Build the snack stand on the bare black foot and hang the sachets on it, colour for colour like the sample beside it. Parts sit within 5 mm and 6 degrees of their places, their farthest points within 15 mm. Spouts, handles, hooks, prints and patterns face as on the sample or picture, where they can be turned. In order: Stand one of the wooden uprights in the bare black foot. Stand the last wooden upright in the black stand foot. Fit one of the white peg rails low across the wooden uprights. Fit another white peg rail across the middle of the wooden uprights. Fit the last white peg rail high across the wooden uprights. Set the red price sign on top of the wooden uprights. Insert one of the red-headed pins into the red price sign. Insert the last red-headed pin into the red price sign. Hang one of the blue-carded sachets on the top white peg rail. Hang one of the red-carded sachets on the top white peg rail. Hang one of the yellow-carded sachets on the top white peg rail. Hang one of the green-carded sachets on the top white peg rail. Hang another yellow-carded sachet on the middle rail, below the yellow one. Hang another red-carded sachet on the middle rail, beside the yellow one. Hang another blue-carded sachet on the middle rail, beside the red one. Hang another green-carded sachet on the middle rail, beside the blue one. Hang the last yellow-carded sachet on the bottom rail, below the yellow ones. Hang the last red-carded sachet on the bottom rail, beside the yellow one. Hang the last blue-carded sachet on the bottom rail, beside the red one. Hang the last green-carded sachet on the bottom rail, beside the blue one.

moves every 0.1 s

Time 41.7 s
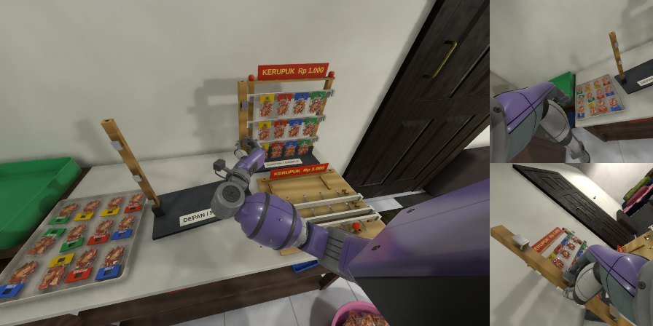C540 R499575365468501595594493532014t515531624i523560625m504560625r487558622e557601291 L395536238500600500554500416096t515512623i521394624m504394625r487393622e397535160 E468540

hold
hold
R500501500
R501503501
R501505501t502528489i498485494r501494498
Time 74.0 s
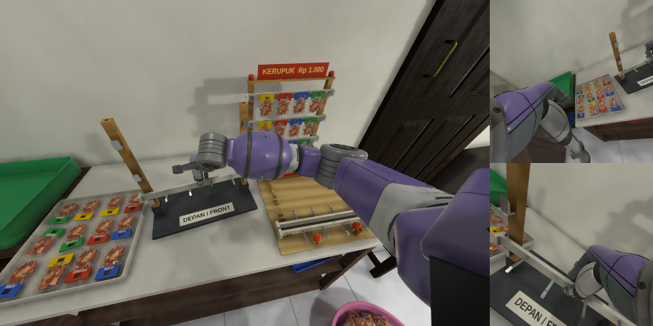C540 R461605348487599497455497589003t515535625i520554626m505554625r488551622e554564323 L395536238500600500554500416096t515512623i521394624m504394625r487393622e397535160 E468540

R499509504
R500510500
R500511500m500497498r500497499
R500510500
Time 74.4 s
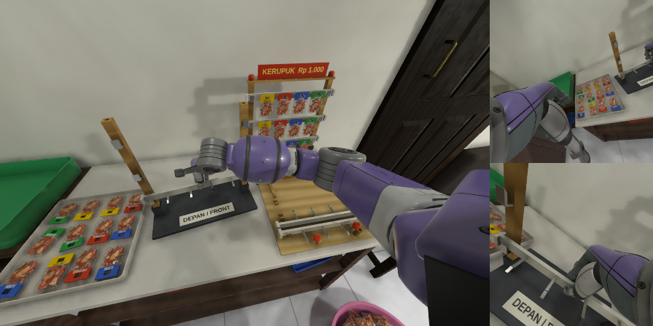C540 R461609349487599497455496589003t515535625i520554626m505554625r487550622e554566322 L395535238500600500554500416096t515512623i521394624m504394625r487393622e397535160 E468540

R500509500
hold
hold
hold
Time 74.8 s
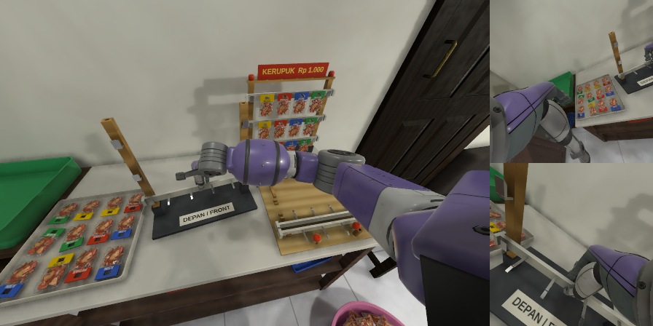C540 R461611349487599498455496589003t515535625i520553626m505553624r487550622e554567322 L395535238500600500554500416096t515512623i521394624m504394625r487393622e397535160 E468540

R500502500t500514496i500489496m500499500
R500503500t500505499i500496499r500499500
Rt500499500i500501500m500501500r500501500
R500504500t500499500i499501500m500502500r500502500
Rt500499500i500502500m500503500r500503500
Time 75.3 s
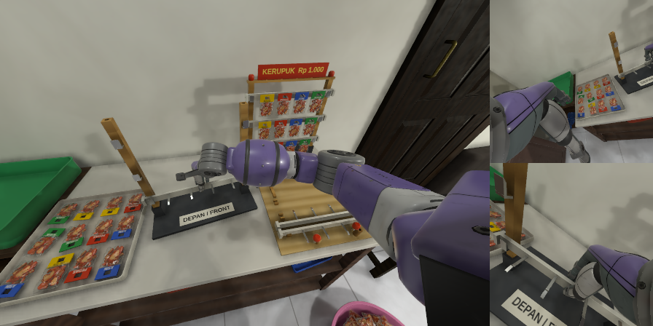C540 R461612349487599497455496589006t515533625i520555626m505554624r487551622e554567322 L395536238500600500554500416096t515512623i521394624m504394625r487393622e397535160 E468540

R500500499t500498500i500502500m500503500r500503500
R500490499t500495499i500508500m500506500r500507500
R502480498t500495499i500510500m500507501r500513500
R509473490499496501500t500498499i501507499m500506501r500510500
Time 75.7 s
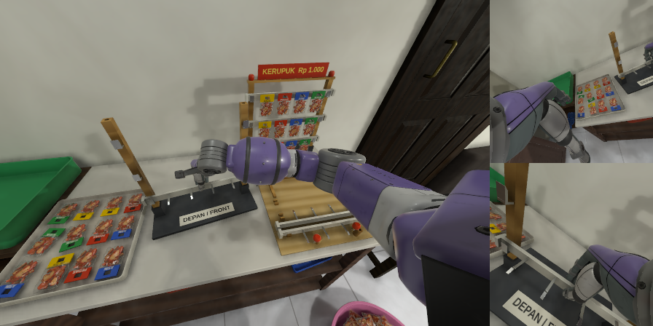C540 R461608349487599498455496589016t515529625i520562626m504560625r487559622e554566322 L395536238500600500554500416096t515512623i521394624m504394625r487393622e397535160 E468540

R519473482499490502500t500502500i501501499m500502501r501504499e528484501
R532480481499481504500t500501500i501500499m500502500r501502499e549480495
R542491485498472505500
R546498487497468506500i500501500r500501500
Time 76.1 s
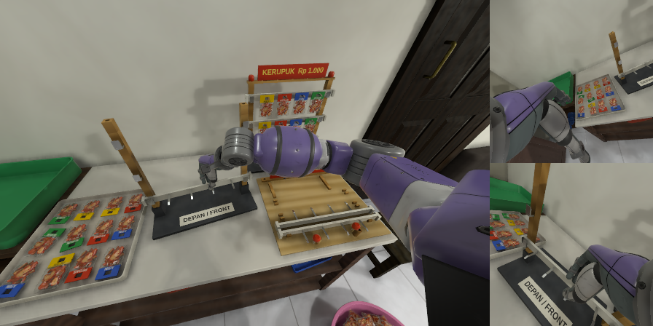C540 R473600342484598492434495575019t515530625i521564625m504563625r488565621e573559321 L395536238500600500554500416096t515512623i521394624m504394625r487393622e397535160 E468540

R547501488497466506500
R545503490498468506500
R543505493498470506500
R540506496498472506500
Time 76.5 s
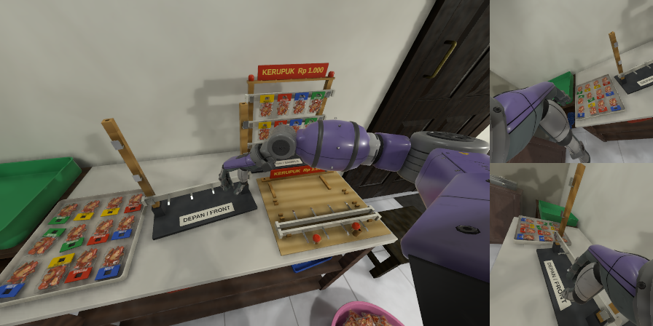C540 R492601337482596481408491538019t515530624i521564625m504564625r488565621e592550312 L395536238500600500554500416096t515512623i521394624m504394625r487393622e397535160 E468540

R540508497498472506500
R541509498498470506500
R543510499498468506500
R545511499497467507500
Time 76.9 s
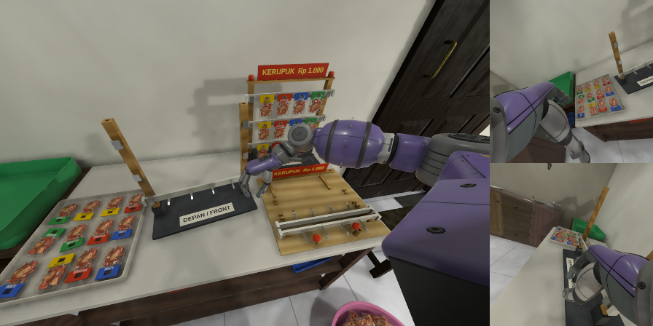C540 R510605335485594471402483496019t515530624i521564625m504564625r488565621e597549309 L395536238500600500554500416096t515512623i521394624m504394625r487393622e397535160 E468540

R545512499497467507500
R545513500498466506500
R545514501498466506500
R544514501498466505500e479512512
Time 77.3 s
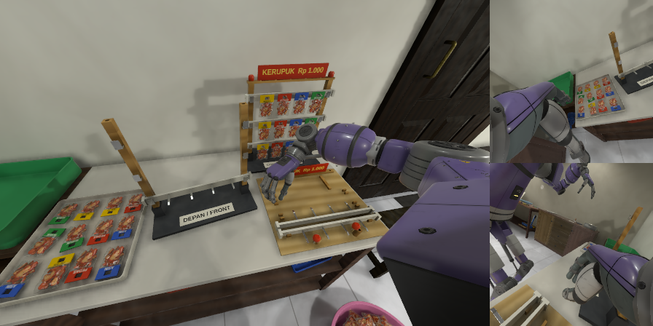C540 R529610335491592462417472452020t515530624i521564625m504564625r488565621e592555311 L395536238500600500554500416096t515512623i521394624m504394625r487393622e397535160 E468540

R544514500498467505500e479510512
R541512500498469505500e481509510
R534511500498474503500e484508508
R528509500499478502500e487499509
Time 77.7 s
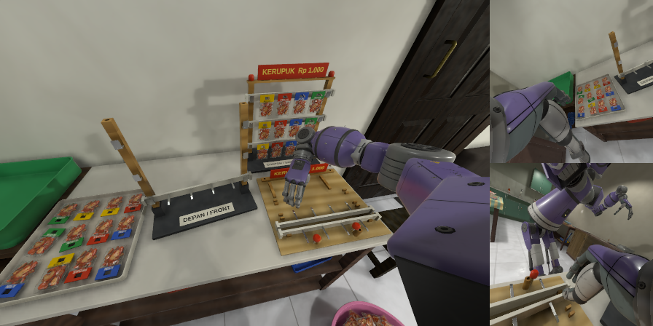C540 R546614335501591458447465423020t515530624i521564625m504564625r488565621e585558315 L395536238500600500554500416096t515512623i521394624m504394625r487393622e397535160 E468540

R526509500499479503500e488488511
R526508500499479503500e488481513
R528509500499478503500e488481512
R530508500499478503500e489485510
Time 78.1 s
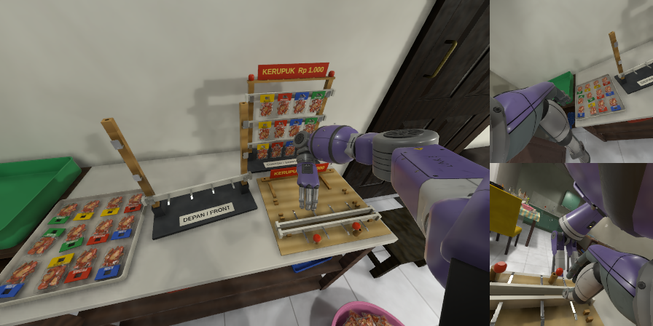C540 R558618335509590458475461411020t515530624i521564625m504564625r488565621e580552320 L395536238500600500554500416096t515512623i521394624m504394625r487393622e397535160 E468540

R534509500499476504500e492489507
R537511500499473504500e497494503
R531510499499477504500e501499501
R521506499499484502500
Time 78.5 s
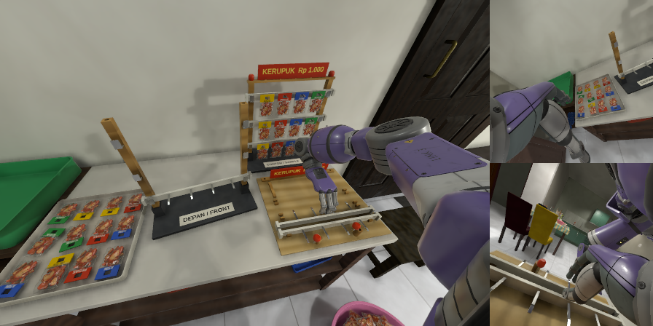C540 R572621336517590461510459409020t515530624i521564625m504564625r488565621e578549321 L395536238500600500554500416096t515512623i521394624m504394625r487393622e397535160 E468540

R511503499500491501500
R504502500500496500500
hold
hold
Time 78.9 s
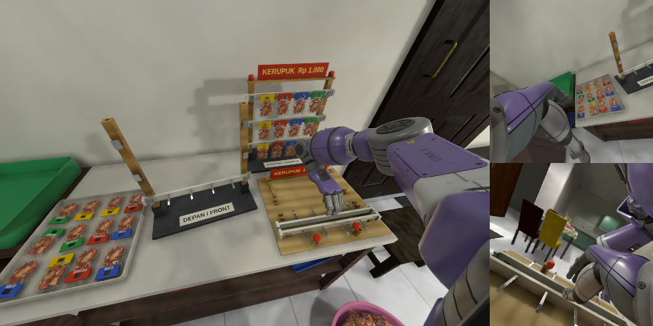C540 R575622336520591462517459411020t515530624i521564625m504564625r488565621e579549321 L395536238500600500554500416096t515512623i521394624m504394625r487393622e397535160 E468540

R500509500
R499518500
R499522500
R499521501501500500500
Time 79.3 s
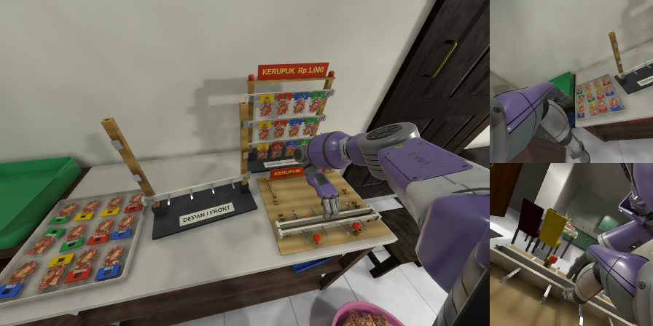C540 R575629336520590462517459411020t515530624i521564625m504564625r488565621e575553321 L395536238500600500554500416096t515512623i521394624m504394625r487393622e397535160 E468540

R500516502502500500500
R500510503505500501500
R500505505509500502500
R499501507512499503500
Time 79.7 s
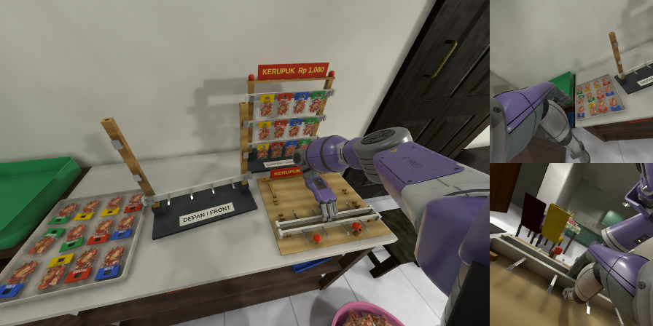C540 R575634337519593469518466408020t515530624i521564625m504564625r488565621e576554321 L395536238500600500554500416096t515512623i521394624m504394625r487393622e397535160 E468540

R499500505513496503500
R499501502513494503500
R500501500510495503500
R500501500506496503500
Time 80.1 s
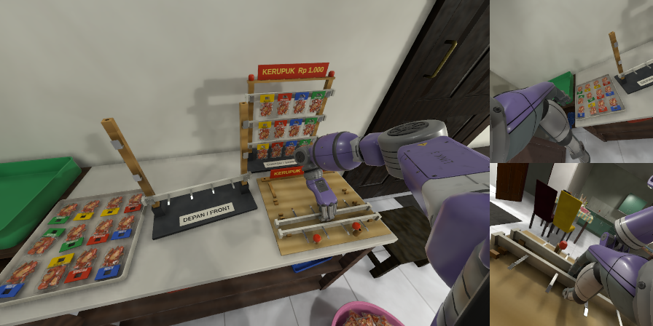C540 R574634339516598487525483405020t515530624i521565625m504564625r488565621e584548318 L395536238500600500554500416096t515512623i521394624m504394625r487393622e397535160 E468540

R500501500503498501500
R500500500
hold
Rt500503500i500497500m500498500r500498500
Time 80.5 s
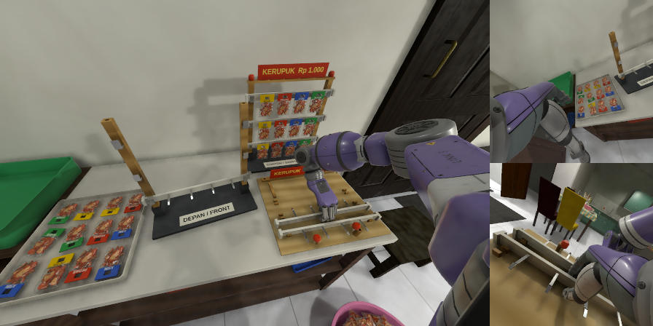C540 R574634339515598490527486405020t515530624i521564625m504564625r488565621e585548317 L395536238500600500554500416096t515512623i521394624m504394625r487393622e397535160 E468540

Rt500506500i500495500m500495500r500495500
Ri500495500
Rt500505500i500495500m500495500r500495500
Rt500505500i500495500m500495500r500495500
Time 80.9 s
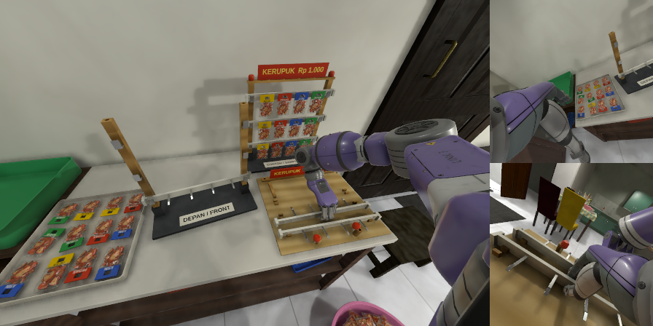C540 R574634339515598490527486405008t515536625i521559626m504558625r488559622e585548317 L395536238500600500554500416096t515512623i521394624m504394625r487393622e397535160 E468540

Rt500505500i500494500m500495500r500495500
Rt500501500i500499500m500495500r500495500
Rt500505498i500497498m500499499r500495500
Rt501511495i499494497m500499498
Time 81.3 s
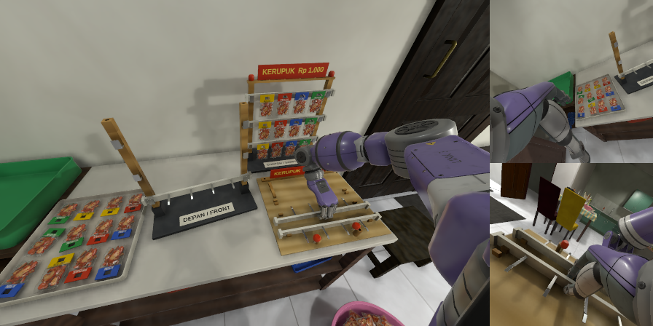C540 R574634339515598490527486405005t515536625i521557625m504556626r487554622e585548317 L395536238500600500554500416096t515512623i521394624m504394625r487393622e397535160 E468540

Rt502518494i499491497m500498498r500498499
Rt502517494m500497498r500497499
Ri500491497
Rt501515494
Rr501496498
